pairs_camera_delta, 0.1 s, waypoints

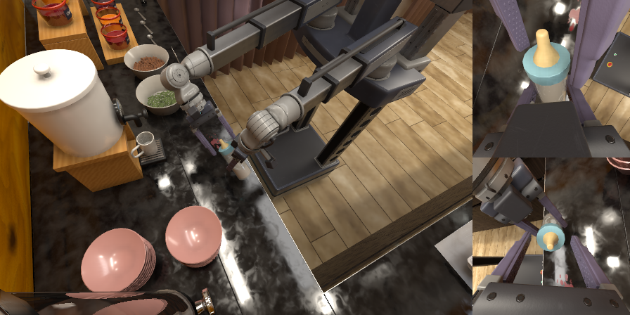R -39 -38 697, 52 72 46, -85 49 20, 70. L -6 14 737, -28 36 89, 56 -69 46, 46. Camera 715, 8 -51 -86

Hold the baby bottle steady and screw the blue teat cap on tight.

R: position x=-10 y=-15 z=-8 rotation rx=-2.7 ry=+3.2 rz=-2.1 | L: position x=-1 y=+0 z=-1 rotation rx=+0.0 ry=+0.1 rz=+0.1 grip=-10
